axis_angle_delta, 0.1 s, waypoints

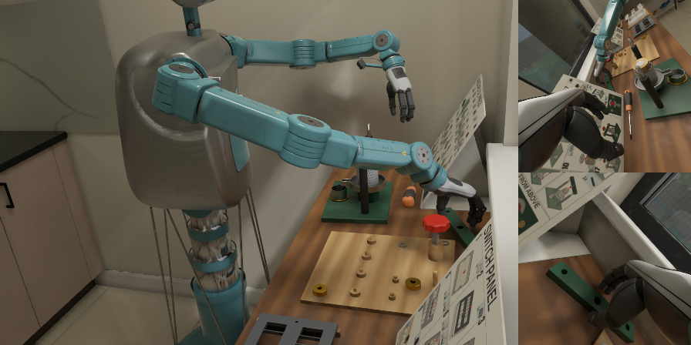R 672 -179 35, 7 1 -100, 99 13 7, 44, tips 15 17 124, 24 76 126, 7 75 125. L 587 190 202, 0 0 -100, -33 94 0, 58, tips 15 -10 125, 24 -83 125, 7 -83 126. Base. Camera 380 -1303 680, -14 91 -39, 99 10 -12

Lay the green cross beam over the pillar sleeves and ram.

right position: 0.3 0.1 -0.9; rotation: 0.38 0.91 0.15 1.0; gripper: 3.7; thumb: 0.0 0.1 0.0; index: 0.0 -0.3 0.0; middle: 0.0 -0.2 0.0
left position: 0.0 -0.1 0.0; rotation: -0.07 0.14 0.99 0.8; gripper: 5.7; thumb: 0.0 0.0 0.0; index: 0.0 0.0 0.0; middle: 0.0 0.0 0.0
base: 0.1 0.0 0.0
